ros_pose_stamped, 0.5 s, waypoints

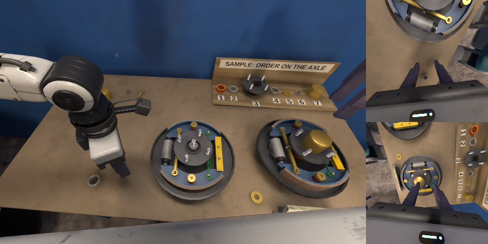R 359 -381 237, 0 0 -100, 91 -40 0, 47. L 314 145 99, -4 6 -100, -94 -35 2, 51. Base. Head -4 54. Camera 143 -5 506, 58 -4 -81, -7 -100 0
right_pose: {position: {x: 0.3589, y: -0.3806, z: 0.2372}, orientation: {x: -0.838, y: -0.546, z: 0.000, w: 0.001}}
right_gripper: {position: 0.0468}
left_pose: {position: {x: 0.3143, y: 0.1451, z: 0.0987}, orientation: {x: -0.821, y: 0.569, z: 0.034, w: 0.011}}
left_gripper: {position: 0.0513}
base: {forward: 0.0000, left: 0.0000, turn_left: 0.000}
head: {pan: -0.074, tilt: 0.947}

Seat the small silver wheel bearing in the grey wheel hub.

right_pose: {position: {x: 0.3590, y: -0.3808, z: 0.2371}, orientation: {x: -0.838, y: -0.546, z: 0.000, w: 0.000}}
left_pose: {position: {x: 0.2990, y: 0.2508, z: 0.0592}, orientation: {x: -0.890, y: 0.452, z: 0.052, w: 0.028}}
